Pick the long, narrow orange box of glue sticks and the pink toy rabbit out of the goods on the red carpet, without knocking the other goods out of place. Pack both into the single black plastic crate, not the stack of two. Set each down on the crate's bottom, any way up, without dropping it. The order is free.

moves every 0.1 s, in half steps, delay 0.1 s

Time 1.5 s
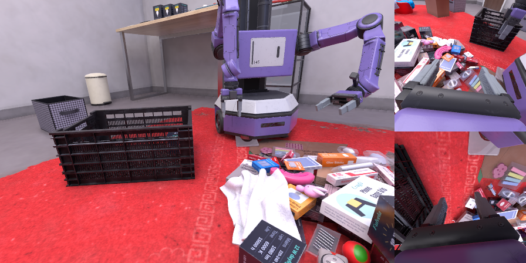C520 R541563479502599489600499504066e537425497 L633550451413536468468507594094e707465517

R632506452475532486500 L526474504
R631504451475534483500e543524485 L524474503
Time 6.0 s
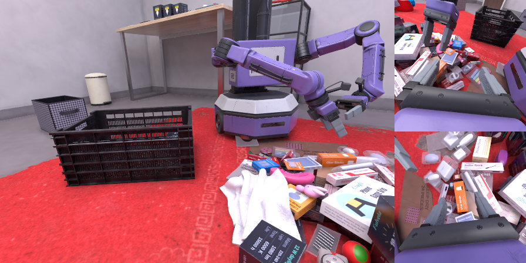C520 R623566420557582495491500400066e529492470 L640559453412536468468507595094e709476521

R500542500e500544500 L500542500e499544501
R500548500e500548500 L500546500e499548501
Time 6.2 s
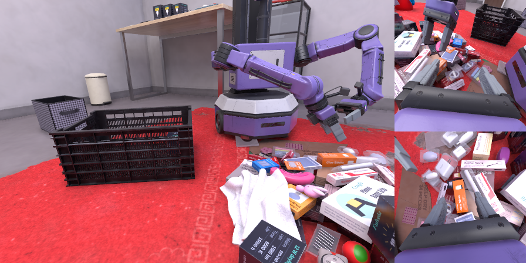C520 R623570420557582495491500400066e529496470 L640564453412536468468507595094e709480521

R500544500e500548500 L500544500e500548503
R500534500e497538500 L500532500e502536504
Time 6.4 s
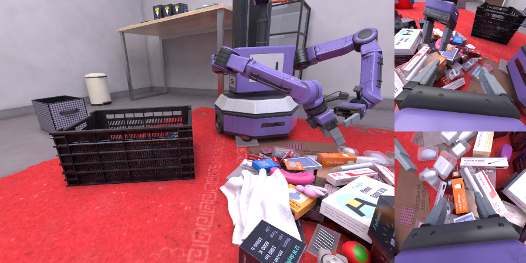C520 R623575420557582495491500400066e529501471 L640568453412536468468507595094e709485521

R500514500 Le500520503
hold
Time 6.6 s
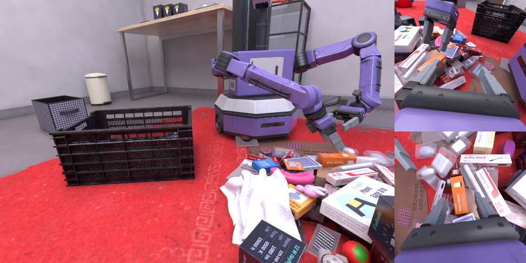C520 R623577420557582495491500400066e529503471 L640570453412536468468507595094e709487522

L500502500
hold
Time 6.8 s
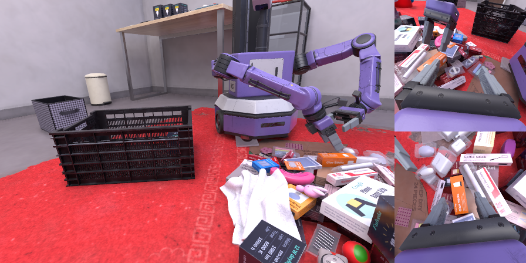C520 R623577420557582495491500400066e528503471 L640570453412536468468507595094e709487522

hold
R504516501
R511530502
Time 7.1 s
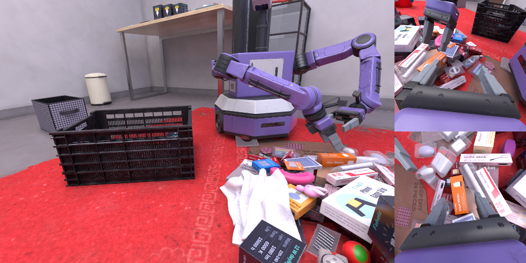C520 R623577420557582495491500400066e529504471 L640570453412536468468507595094e709487521

R517546505
R520554505
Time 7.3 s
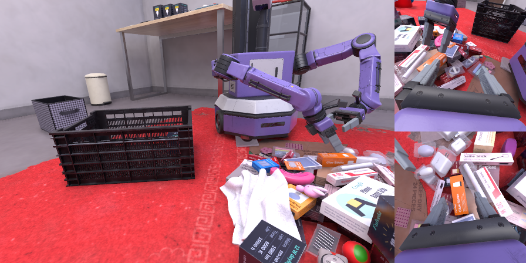C520 R624580420557582495491500400066e530506470 L640570453412536468468507595094e709487521

R521556503
R521554503
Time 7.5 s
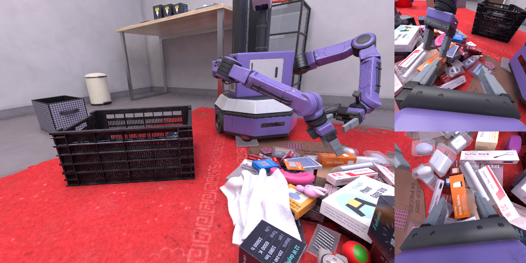C520 R626585421557582495491500400066e533509470 L640570453412536468468507595094e709487521

R517546505
R513538504
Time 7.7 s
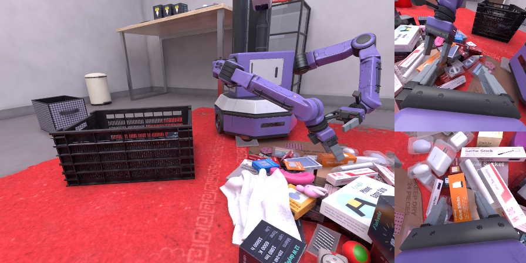C520 R628589421557582495491500400066e535513471 L640570453412536468468507595094e709487521

R510528501
R507520501
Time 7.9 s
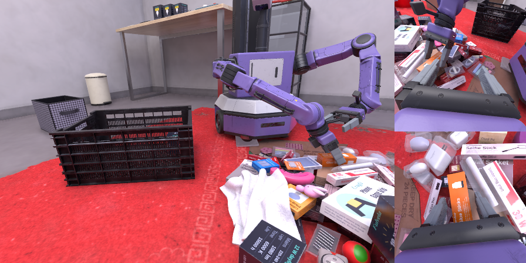C520 R629593421557582495491500400066e537515471 L640570453412536468468507595094e709487521

hold
hold
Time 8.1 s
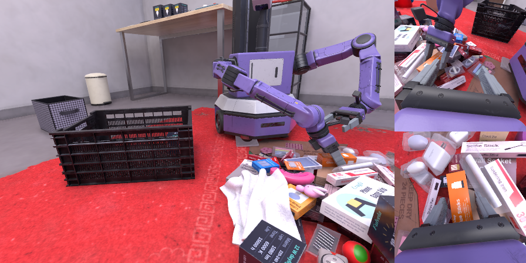C520 R630594421557582495491500400066e537516471 L640570453412536468468507595094e709487521

hold
R500500500500500500462
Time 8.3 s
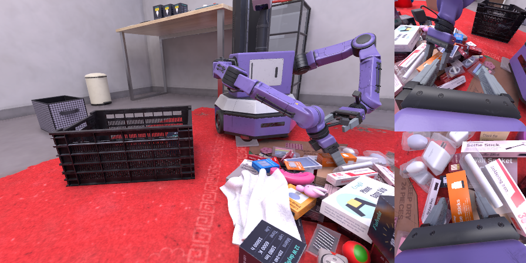C520 R630595421557582495491500400066e537516471 L640570453412536468468507595094e709487521

hold
hold
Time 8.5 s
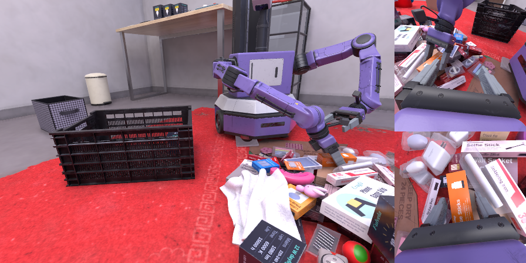C520 R630595421557582495491500400047e537516471 L640570453412536468468507595094e709487521

hold
hold
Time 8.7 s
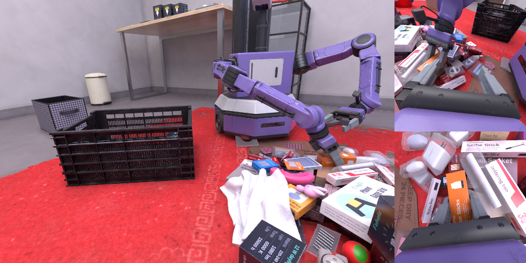C520 R630595421557582495491500400044e537516471 L640570453412536468468507595094e709487521

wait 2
R499490501
R497480503
R496462504
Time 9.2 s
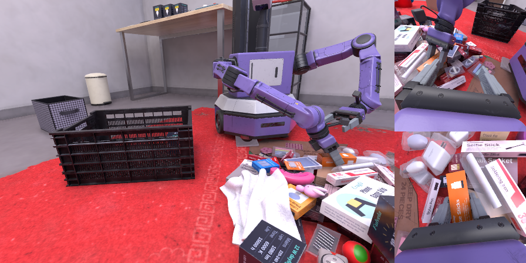C520 R630593422557582494491500400044e537515471 L640570453412536468468507595094e709487521

R495448509
R492430512e479444497 Le500500500
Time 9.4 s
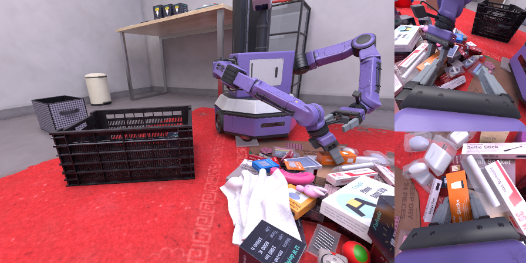C520 R629589422557582494490500400044e535512471 L640570453412536468468507595094e709487521

R489418512
R489412512
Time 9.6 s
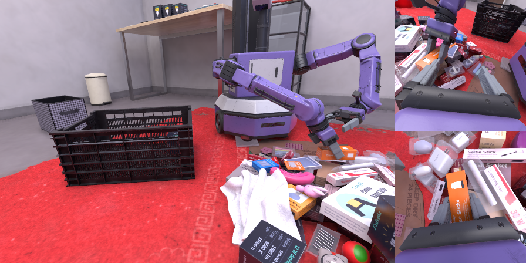C520 R629584423557582494490500400044e533506470 L640570453412536468468507595094e709487521

R489412512
R492422512
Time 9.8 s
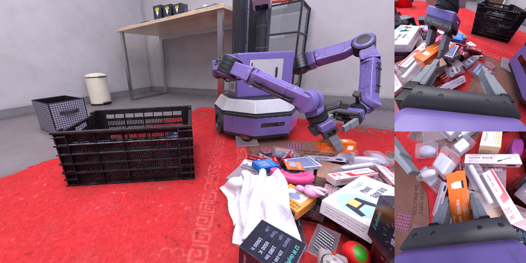C520 R628576424557582494490500400044e530500471 L640570453412536468468507595094e709487521

R493436510
R496460507
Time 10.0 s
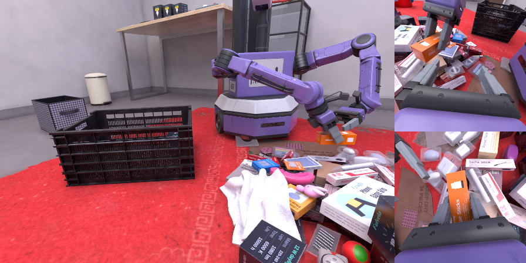C520 R627570425557582494490500400044e528497471 L640570453412536468468507595094e709487521

hold
hold
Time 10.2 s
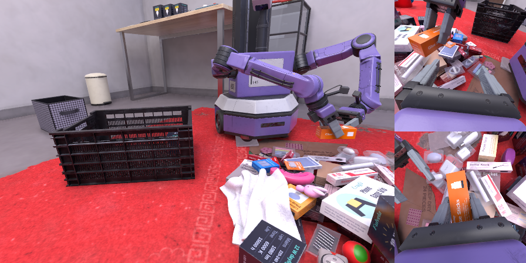C520 R627566426557582494491500400044e527495472 L640570453412536468468507595094e709487521

hold
R481494494500508500500
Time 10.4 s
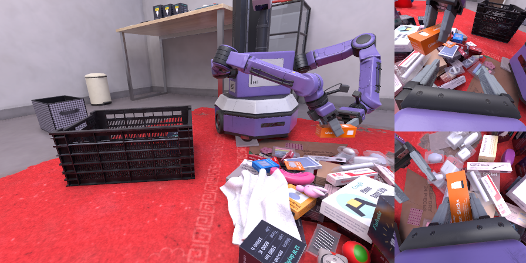C520 R626566426557582495491500400044e527495472 L640570453412536468468507595094e709487521

R460488488500518500500
R435482479501526499500
